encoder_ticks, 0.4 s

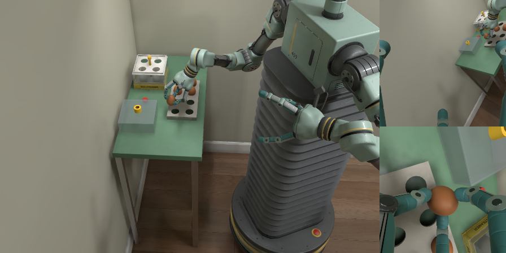R joints 4 25 0 114 50 -102 109, 481 -353 78, 53 -8 -84, 30 -92 27, 35, tips 0 -25 146, 22 13 146, -22 12 146. L joints -6 65 36 136 -79 63 -138, 366 250 483, 51 -83 -21, -86 -48 -17, 142, tips 0 82 147, 71 -41 147, -71 -41 147. Torso joints 482. Base. Camera 836 913 1217, -23 -67 -71, -94 34 -1
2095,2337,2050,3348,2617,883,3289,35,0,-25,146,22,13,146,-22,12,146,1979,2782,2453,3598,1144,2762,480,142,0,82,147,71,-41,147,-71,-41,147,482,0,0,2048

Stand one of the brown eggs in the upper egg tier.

2169,2471,2125,3246,2818,869,3184,20,0,-17,143,12,7,142,-11,7,141,1978,2782,2454,3598,1144,2763,479,142,0,82,147,71,-41,147,-71,-41,147,482,0,0,2048
